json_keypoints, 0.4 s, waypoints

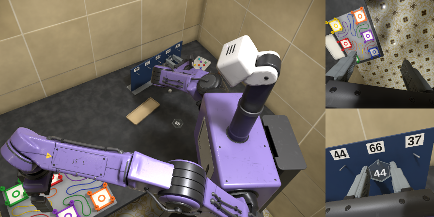R 157 -781 902, 63 -77 -9, -77 -63 0, 43. L 581 141 1284, 0 0 -100, 0 100 0, 94. Base. Camera 344 472 2049, -8 -61 -78, -100 6 6
{"right": {"points": [81.9, -688.0, 912.5, 181.9, -760.7, 901.5, 132.8, -800.7, 901.7]}, "left": {"points": [580.6, 140.8, 1403.9, 580.5, 197.8, 1283.9, 580.6, 83.8, 1283.9]}, "base": [0.0, 0.0, 0.000]}

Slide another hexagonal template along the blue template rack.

{"right": {"points": [83.1, -658.3, 915.6, 179.7, -733.8, 906.7, 138.5, -767.6, 906.5]}, "left": {"points": [581.2, 141.8, 1403.2, 581.2, 198.8, 1283.2, 581.3, 84.8, 1283.3]}, "base": [0.1, 0.0, 0.000]}
